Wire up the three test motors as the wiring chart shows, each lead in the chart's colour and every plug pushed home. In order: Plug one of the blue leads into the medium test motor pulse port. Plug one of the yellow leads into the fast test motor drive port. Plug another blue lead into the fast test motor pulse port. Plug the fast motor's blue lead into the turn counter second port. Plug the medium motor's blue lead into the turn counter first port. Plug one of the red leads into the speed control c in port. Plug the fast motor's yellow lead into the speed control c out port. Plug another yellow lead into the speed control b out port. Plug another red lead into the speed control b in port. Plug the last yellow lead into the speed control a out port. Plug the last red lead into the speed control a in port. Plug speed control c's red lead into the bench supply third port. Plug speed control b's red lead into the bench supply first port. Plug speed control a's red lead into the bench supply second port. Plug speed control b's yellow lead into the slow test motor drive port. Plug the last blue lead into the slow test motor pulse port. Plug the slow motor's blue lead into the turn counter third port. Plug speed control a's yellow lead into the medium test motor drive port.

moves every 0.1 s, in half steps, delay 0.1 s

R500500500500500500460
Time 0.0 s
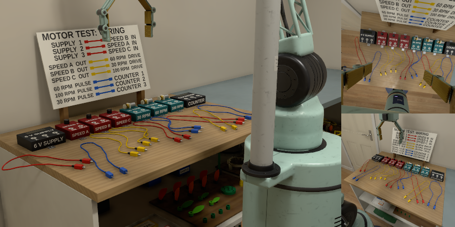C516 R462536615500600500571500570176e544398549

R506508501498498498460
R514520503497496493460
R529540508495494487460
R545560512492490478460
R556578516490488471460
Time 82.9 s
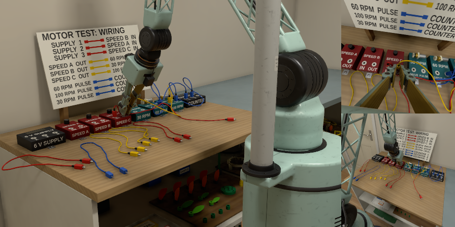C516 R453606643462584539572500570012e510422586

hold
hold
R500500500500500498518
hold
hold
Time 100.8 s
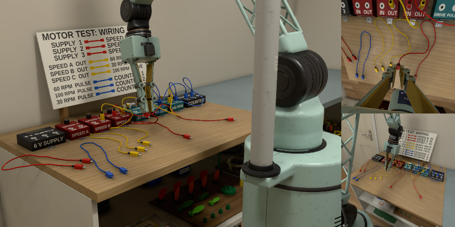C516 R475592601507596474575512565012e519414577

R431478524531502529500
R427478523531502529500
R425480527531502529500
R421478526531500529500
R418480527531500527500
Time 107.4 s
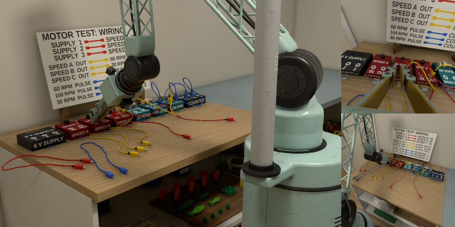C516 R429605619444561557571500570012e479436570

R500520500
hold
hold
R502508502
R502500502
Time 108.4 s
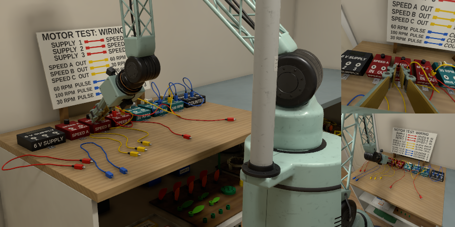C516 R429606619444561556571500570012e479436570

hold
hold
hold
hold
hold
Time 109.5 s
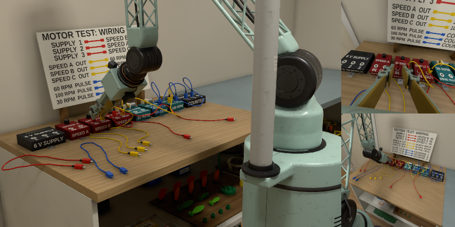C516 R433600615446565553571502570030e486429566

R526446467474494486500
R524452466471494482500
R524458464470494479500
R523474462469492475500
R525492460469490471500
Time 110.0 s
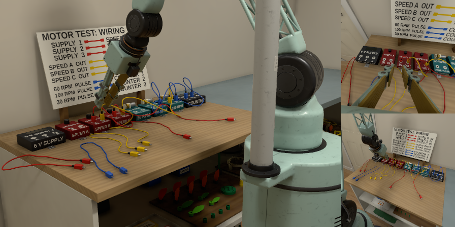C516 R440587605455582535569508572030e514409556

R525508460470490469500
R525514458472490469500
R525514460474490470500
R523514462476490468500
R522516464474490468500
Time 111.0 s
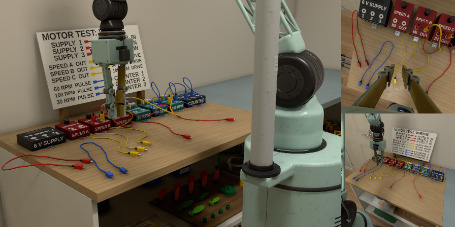C516 R453593586505599490559505581030e510412560

R518520471479490467500
R516520473479490465500
R516522475479490465500
R516522475481488465500
R517520477481488465500
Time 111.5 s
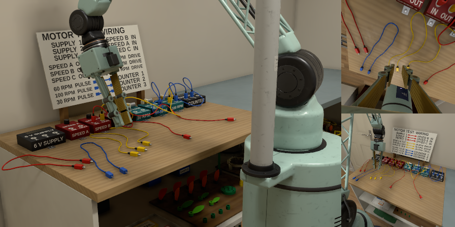C516 R458598578535590475552503585030e492425567

R517522479481490463500
R516526483483492464500
R516532485483492464500
R517534489483492464500
R516536493483494466500
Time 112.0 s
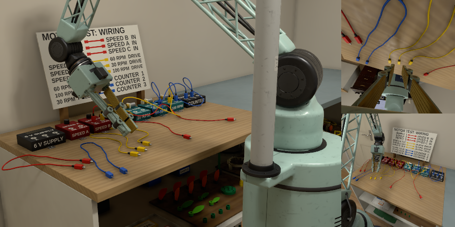C516 R462604574563570468545501589030e471444572

R513530495486496470500
R511522496491496478500
R507512497495498487500
R502506498
hold
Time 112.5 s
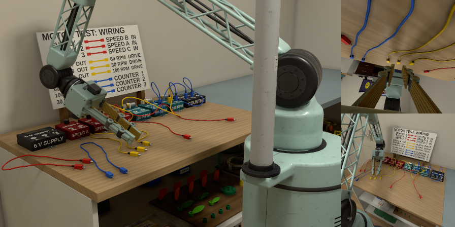C516 R464609573577553464542500591030e456464577

hold
R505506497
R509514496
R514522493
R516526493
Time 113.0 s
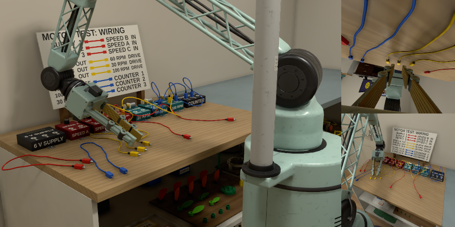C516 R466611572577553464542500591030e456465577

R514524493
R511518494
hold
R502502498
hold
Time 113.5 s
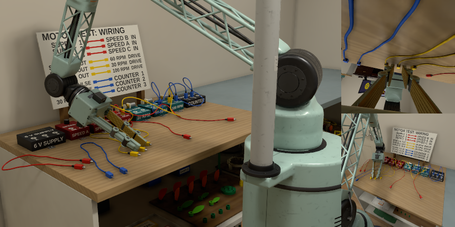C516 R469616571577553464542500591030e454467578

hold
R500500502500500500470
hold
hold
hold
hold
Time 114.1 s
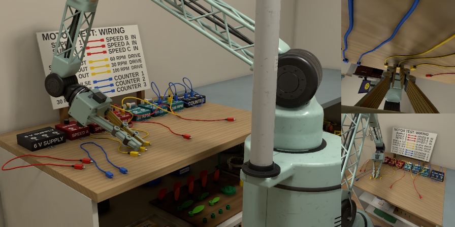C516 R469616571577553464542500591012e454467578

hold
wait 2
R496492501501502504500
R493480503502504511500
R490464508506508522500
R485452511508512530500
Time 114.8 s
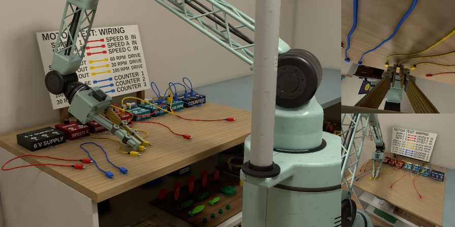C516 R468614571575555464543501590012e457464578

R483442513509514535500
R481442514509514535500
R478450518509514533500
R475460521511514533500
R471472522511514535500
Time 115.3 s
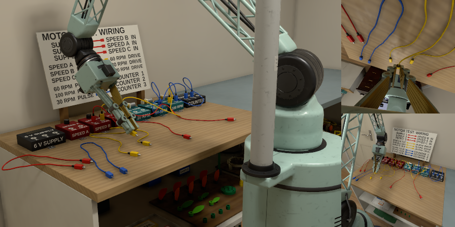C516 R463601574551577462552508585012e479438575

R468480524511514535500
R464484525513514534500
R464484527516514532500
R464482527518516532500
R461482528517514534500
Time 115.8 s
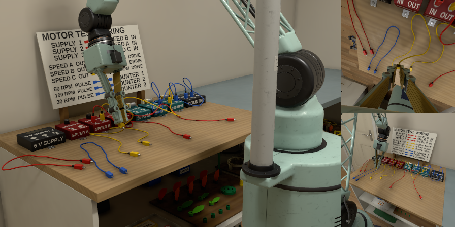C516 R455595581522592466559516579012e497423572

R461482530519514535500
R458484532521514533500
R456484532524514530500
R454482533525512528500
R452482535527512528500
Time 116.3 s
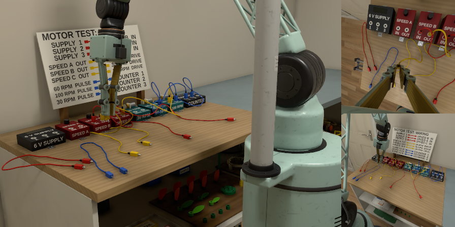C516 R444591589491598481563520575012e511413566

R451482537529512529500
R451482537529510527500
R451486539532510523500
R449496538533510519500
R447504538533510517500
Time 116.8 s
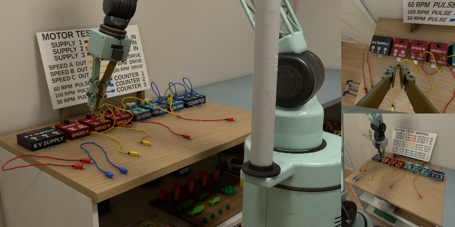C516 R431586598468594506566518573012e516409559

R449524536532510513500
R454542535531508509500
R467558528526508502500
R480562516521506496500
R490552506
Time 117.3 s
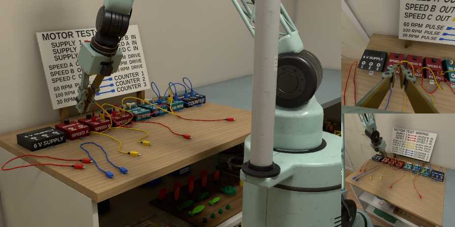C516 R420594608461586532571506571012e502416558

R496538501507500497500
R498518498502500498500
hold
R500502500
hold
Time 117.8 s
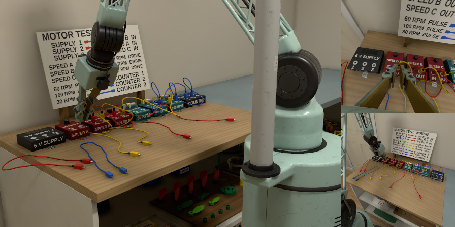C516 R418602609463585538572500570012e492422558

hold
R500504500
R500508502
R500516502
R500522500
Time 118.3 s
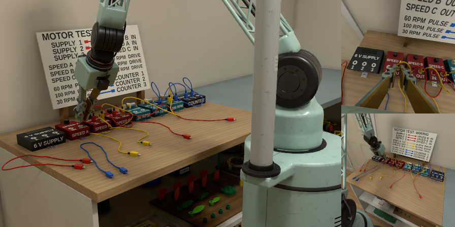C516 R418602609463585538572500570012e492422558

R500524500
R500526500
R500526500
hold
R500518500
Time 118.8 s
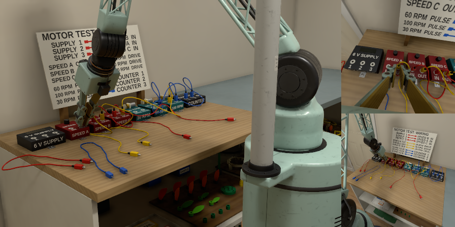C516 R418606609462584539572500570012e488425559

hold
hold
R500510500
R500502500
R500500500
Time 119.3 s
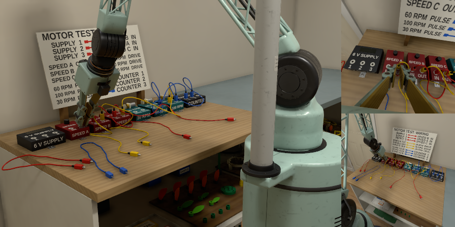C516 R418606609462584539572500570012e488425559

hold
hold
R500500500498500500518
hold
hold
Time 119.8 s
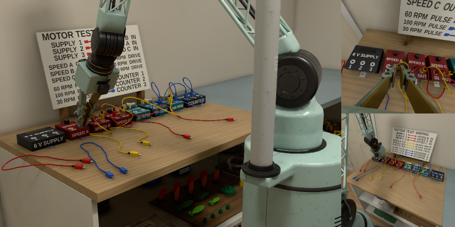C516 R418606609463585538572500570012e489424560

hold
hold
hold
R502494498
R505482495498500500500
R511464486494498501500
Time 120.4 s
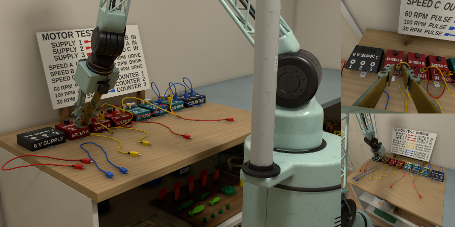C516 R418605609463585538572501570030e490424560

R517442477485496503500
R519422469479496504500
R512410462471494502500
R502414453466490497500
R497430448465486492500
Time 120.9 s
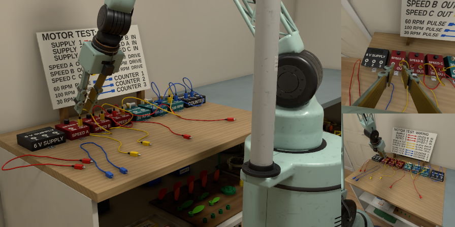C516 R422589602460588525570511571030e508412556

R495452440466482487500
R492478431467480481500
R493502429470480477500
R493512427472480476500
R495514427472480476500
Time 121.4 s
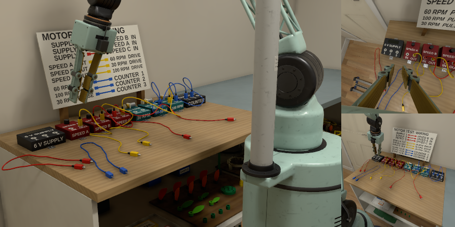C516 R421579586472596495562522575030e514409555

R495514429475480474500
R494516431475478472500
R496514432480478471500
R495514436482478470500
R496514434482478468500
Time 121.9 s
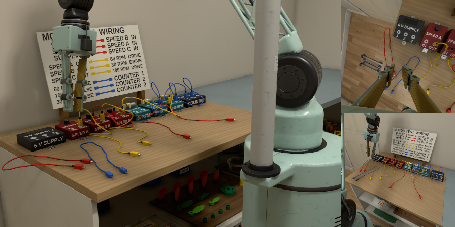C516 R420582568498597474553523581030e498417556

R496520442485480466500
R498528451487482466500
R499536459487482465500
R498548471490484463500
R498554479491486463500
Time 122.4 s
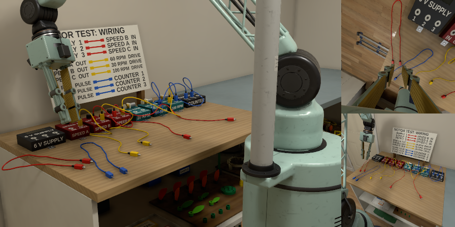C516 R420588554531589467544517588030e476433555

R502554482491486463500
R504554482494486462500
R507552485496488462500
R513550488498488463500
R518546492498488463500
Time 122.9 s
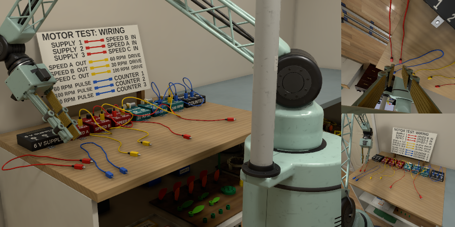C516 R420601550562572468537508592030e451459554

R518540494499490467500
R513530495499494475500
R509516496499496484500
R504508499
hold
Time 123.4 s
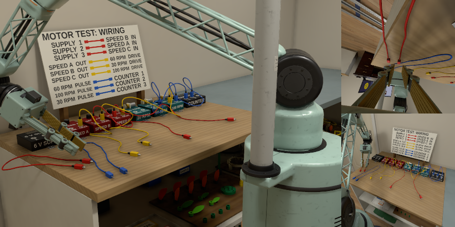C516 R424609548580554473532500595030e438480552

hold
hold
R504506499
R509514498
R513522497
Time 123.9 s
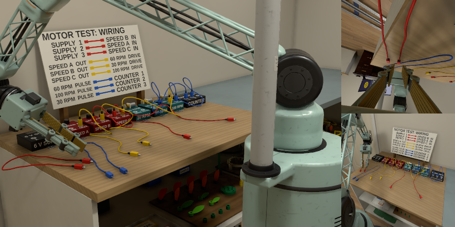C516 R424610548581553473531500595030e437481552

R515526495
R513524495
R511518496
R507510497
hold
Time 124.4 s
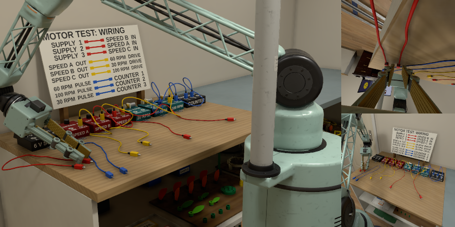C516 R428615547581553473531500595030e436483552

hold
hold
R500500502500502500470
hold
hold
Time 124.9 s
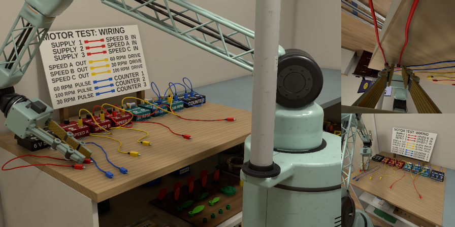C516 R428616547581553473532500595030e436483552

hold
hold
hold
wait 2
R498492502499502506500
R497480505499504512500
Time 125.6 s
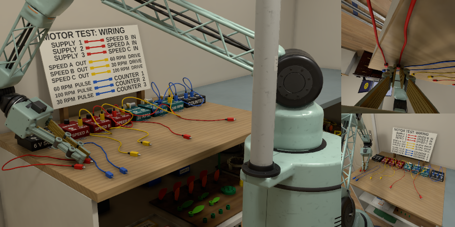C516 R428616547580553473532500595012e436483553

R497462512500510520500
R494450517498514528500
R493440521499516535500
R491438523499516535500
R493442521501516535500
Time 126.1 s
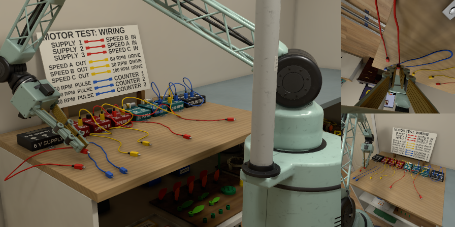C516 R427606550566566465539508592012e449464557

R493450523503516535500
R493456521503518533500
R491462521505518534500
R493466521505518534500
R493468525507516534500
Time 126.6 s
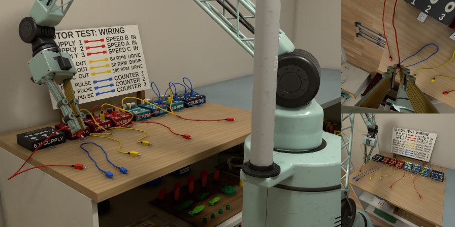C516 R425594556537583459549521585012e471439561

R491474533509518533500
R490480537512520531500
R489484543514520532500
R488486547516518530500
R488486548518518529500
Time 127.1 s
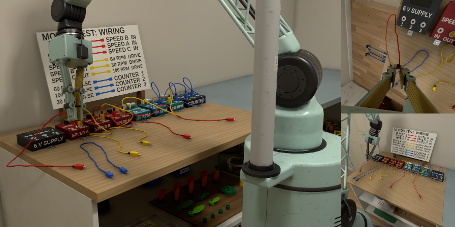C516 R422588564504592462555530578012e492423562

R488488548521520527500
R487486550523518527500
R487488552525518526500
R487486552528518524500
R487488552530518521500
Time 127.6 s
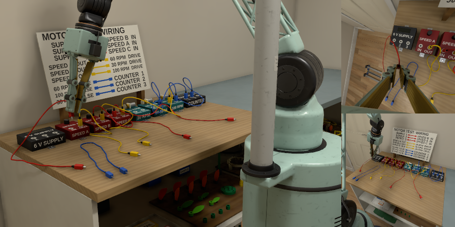C516 R419584578476595479560532574012e506414560

R487492552531516519500
R484500554534516515500
R486514554534514511500
R485526550535514508500
R484544548536512504500
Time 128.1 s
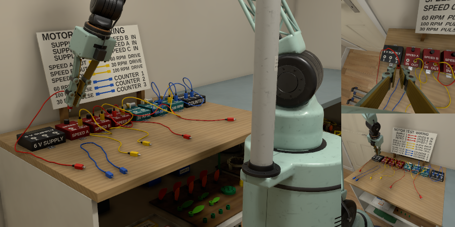C516 R415583592460591508565523572012e511410555

R483558539535512499500
R485566530531510497500
R490568516524506493500
R490550506515502495500
R496536499507500495500
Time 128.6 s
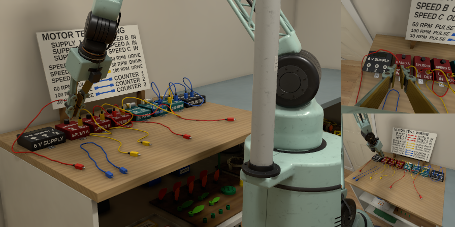C516 R412597602461585535571504570012e494419553

R499516496
hold
hold
R500500500498500500500
hold
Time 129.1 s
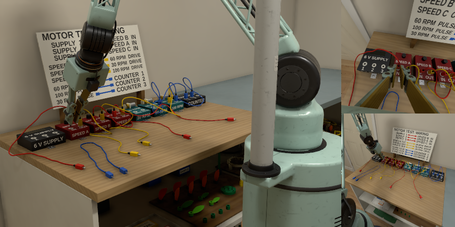C516 R411601602463585538571500570012e489422553

hold
R500502500
R500508502
R500516502
R500524500
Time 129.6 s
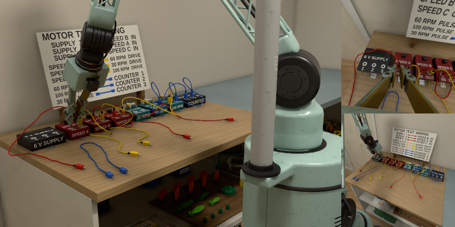C516 R411602602463585537571500570012e489423553

R500526498
R500528498
R500524500
hold
hold
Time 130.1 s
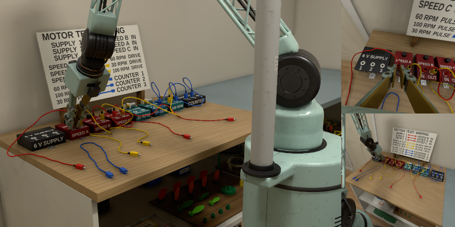C516 R411606602462584539572500570012e485426554

R500508500
R500502500
R500500500
hold
hold
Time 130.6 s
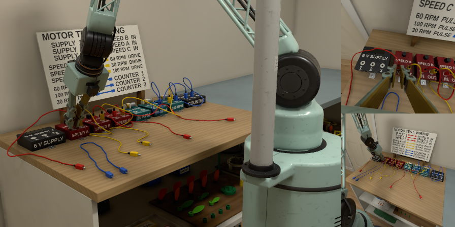C516 R411605602463585538572500570012e486425554

R500500500500500498518
hold
hold
hold
R500496498
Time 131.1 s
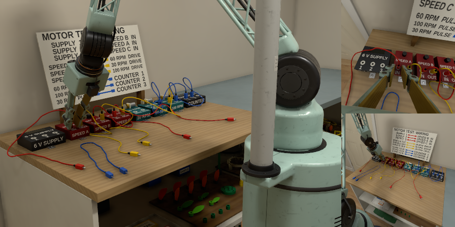C516 R411606602463585538571500570030e486425554

R505486495498498502500
R510472492498494502500
R519446488496488501500
R526424483493486503500
R539408490491484502500
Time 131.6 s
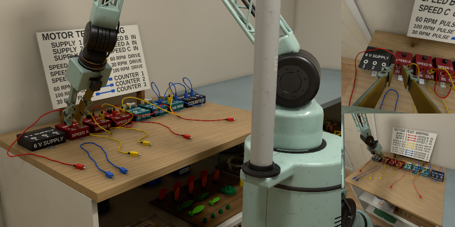C516 R413600600461585535568501573030e492420553

R544410503492484500500
R557426518492486498500
R574448528491488494500
R590482538491490486500
R604502541490492481500
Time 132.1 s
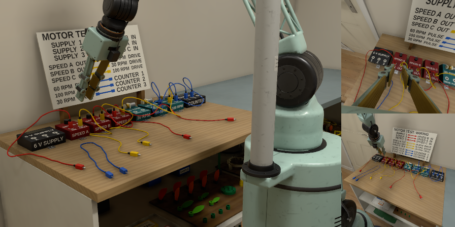C516 R426579602458587524558506581030e519406552

R611518544490494479500
R617522546491494478500
R617520548491496476500
R615518545491496474500
R613516545492496472500
